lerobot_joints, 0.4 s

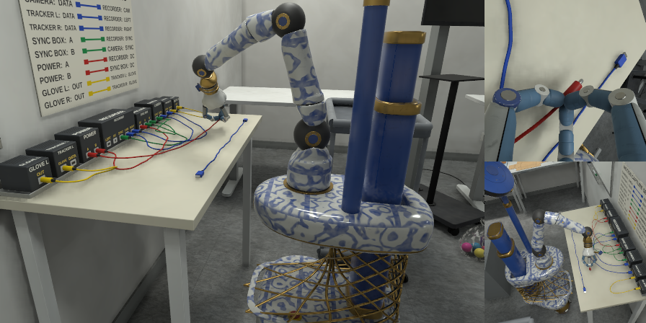R joints -5 9 -20 113 -35 60 163, 409 -228 839, -9 -54 -84, -93 -27 27, 2, tips 0 -10 132, 6 3 129, -8 6 133. Torso joints 301. Base. Camera 74 1070 1156, 18 -92 -35, -98 -19 1
{"j1.pos": -4.7, "j2.pos": 9.4, "j3.pos": -20.4, "j4.pos": 112.9, "j5.pos": -35.3, "j6.pos": 59.6, "j7.pos": 163.0, "grip.pos": 1, "thumb_x.pos": 0.0, "thumb_y.pos": -9.8, "thumb_z.pos": 132.2, "index_x.pos": 6.4, "index_y.pos": 3.3, "index_z.pos": 129.0, "middle_x.pos": -7.8, "middle_y.pos": 6.1, "middle_z.pos": 132.8, "t1.pos": 301.2, "forward.pos": 0.0, "left.pos": 0.0, "turn_left.pos": 0.0}

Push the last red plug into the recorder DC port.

{"j1.pos": -7.7, "j2.pos": 5.8, "j3.pos": -18.0, "j4.pos": 112.9, "j5.pos": -37.1, "j6.pos": 61.2, "j7.pos": 160.0, "grip.pos": 0, "thumb_x.pos": 0.0, "thumb_y.pos": -5.5, "thumb_z.pos": 129.4, "index_x.pos": 4.9, "index_y.pos": 2.7, "index_z.pos": 128.3, "middle_x.pos": -2.2, "middle_y.pos": 0.8, "middle_z.pos": 127.9, "t1.pos": 301.2, "forward.pos": 0.1, "left.pos": 0.0, "turn_left.pos": 0.0}
